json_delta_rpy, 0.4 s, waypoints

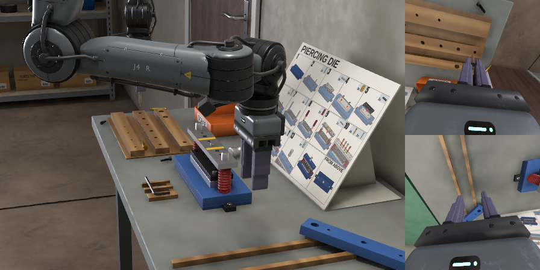R 324 -308 155, 0 0 -100, 0 100 0, 40. L 281 469 104, 0 0 -100, 0 100 0, 10. Base. Camera -58 -1219 605, 28 89 -35, 96 -29 1

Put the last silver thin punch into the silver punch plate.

{"right": {"position": {"x": 0.1, "y": -0.3, "z": 0.3}}, "left": {"position": {"x": 19.4, "y": -139.3, "z": 42.9}, "rotation": {"roll": -0.1, "pitch": 0.1, "yaw": 0.0}, "grip": 0.00}, "base": {"forward": 0.0, "left": -0.1, "turn_left": 0.0}}
